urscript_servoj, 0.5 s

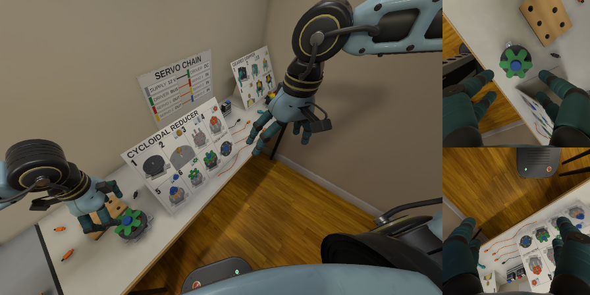R joints -5 135 27 127 -44 77 135, 344 -224 350, 0 0 -100, 0 100 0, 112, tips 19 -66 131, 19 66 131, -19 66 131, -19 -66 131. L joints 83 73 -84 135 -92 91 67, 349 235 193, 0 0 -100, 100 9 0, 62, tips 19 39 131, 19 -39 131, -19 -39 131, -19 39 131. Torso joints 732. Base. Camera 127 -20 628, 63 -17 -76, -26 -96 0
servoj([-0.0927, 2.3481, 0.4782, 2.2101, -0.7595, 1.3474, 2.3480]) # right
rq_move(0) # right
set_thumb([0.019, -0.066, 0.131]) # right
set_index([0.019, 0.066, 0.131]) # right
set_middle([-0.019, 0.066, 0.131]) # right
set_ring([-0.019, -0.066, 0.131]) # right
servoj([1.4468, 1.2689, -1.4637, 2.3521, -1.6106, 1.5868, 1.1669]) # left
rq_move(113) # left
set_thumb([0.019, 0.039, 0.131]) # left
set_index([0.019, -0.039, 0.131]) # left
set_middle([-0.019, -0.039, 0.131]) # left
set_ring([-0.019, 0.039, 0.131]) # left
set_torso([0.732])
set_base([0.000, 0.000, 0.0000])

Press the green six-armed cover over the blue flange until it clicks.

servoj([1.4834, 1.2606, -1.4215, 2.3461, -1.5442, 1.6391, 1.1698]) # left
rq_move(114) # left
set_ring([-0.019, 0.040, 0.131]) # left
set_base([0.000, 0.000, -0.0005])
